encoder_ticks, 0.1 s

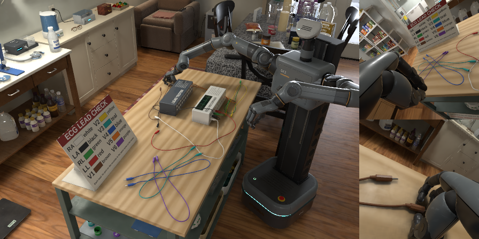R joints 36 102 -87 55 -67 29 -137, 386 -804 1, 7 5 -100, 24 -97 -3, 11, tips 17 27 108, 26 66 109, 6 44 75, -13 40 67. L joints 90 83 -72 117 87 -48 31, 614 142 295, 16 -11 -98, -84 51 -20, 0, tips 15 -42 122, 24 -52 125, 6 -52 125, -13 -52 121. Torso joints 573. Base. Camera 1586 873 1129, -50 -65 -57, -79 61 0
2463,3212,1062,2670,1283,2376,494,11,17,27,108,26,66,109,6,44,75,-13,40,67,3076,2993,1225,3378,3035,1500,2398,0,15,-42,122,24,-52,125,6,-52,125,-13,-52,121,573,0,0,2048

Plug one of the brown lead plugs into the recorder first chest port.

2458,3200,1061,2660,1287,2371,491,11,17,27,108,26,66,108,6,44,74,-13,40,67,3076,2992,1225,3377,3035,1499,2399,0,16,-43,122,24,-51,125,6,-50,124,-13,-52,121,573,0,0,2048
